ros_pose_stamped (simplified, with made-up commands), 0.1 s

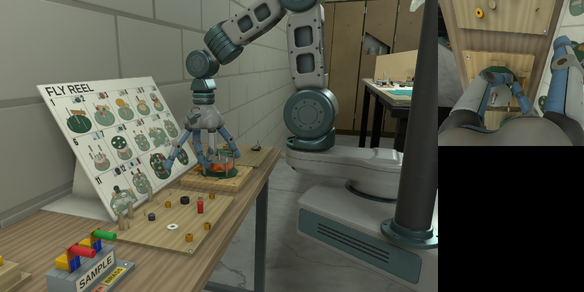R 460 196 54, 0 0 -100, 99 -17 0, 6, tips 0 -13 157, 108 0 150, 0 12 158, -107 0 150. Base. Camera -233 713 317, 75 -62 -25, -64 -77 -1
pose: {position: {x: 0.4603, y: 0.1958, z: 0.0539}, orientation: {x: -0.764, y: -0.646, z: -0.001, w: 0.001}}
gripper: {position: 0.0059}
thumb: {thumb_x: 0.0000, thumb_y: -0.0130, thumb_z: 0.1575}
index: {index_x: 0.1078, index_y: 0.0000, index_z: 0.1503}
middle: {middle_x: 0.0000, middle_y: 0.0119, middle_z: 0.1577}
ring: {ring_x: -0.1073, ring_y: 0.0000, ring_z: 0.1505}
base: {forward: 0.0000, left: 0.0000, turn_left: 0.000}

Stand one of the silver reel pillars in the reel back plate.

pose: {position: {x: 0.4601, y: 0.1956, z: 0.0533}, orientation: {x: -0.764, y: -0.646, z: -0.001, w: 0.001}}
gripper: {position: 0.0103}
thumb: {thumb_x: 0.0000, thumb_y: -0.0163, thumb_z: 0.1575}
index: {index_x: 0.1079, index_y: 0.0000, index_z: 0.1501}
middle: {middle_x: 0.0000, middle_y: 0.0152, middle_z: 0.1579}
ring: {ring_x: -0.1077, ring_y: 0.0000, ring_z: 0.1502}
base: {forward: 0.0000, left: 0.0000, turn_left: 0.001}
